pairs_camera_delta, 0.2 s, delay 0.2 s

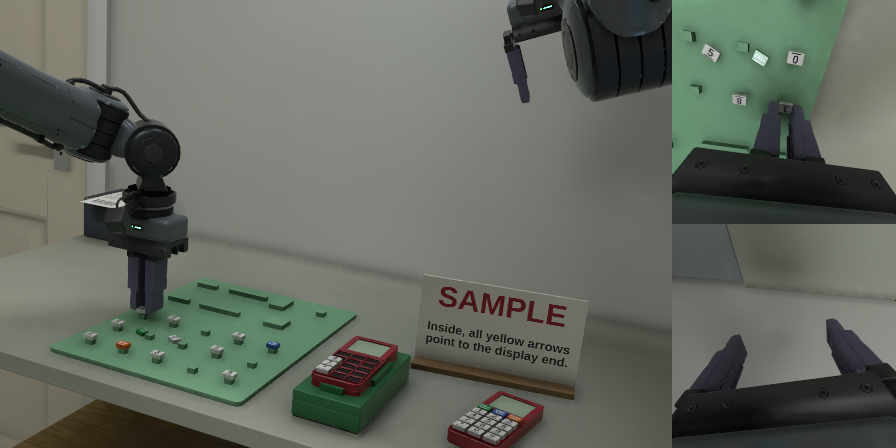R 304 -190 1048, 32 87 37, -92 19 34, 94. L -257 104 1068, -8 97 24, -91 -17 38, 14. Base. Camera 406, 8 -97 -24

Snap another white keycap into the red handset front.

L: position x=+33 y=-15 z=-25 rotation rx=+0.1 ry=+0.0 rz=-0.1 grip=-6 | base forward=+0 left=+0 turn_left=+0.0
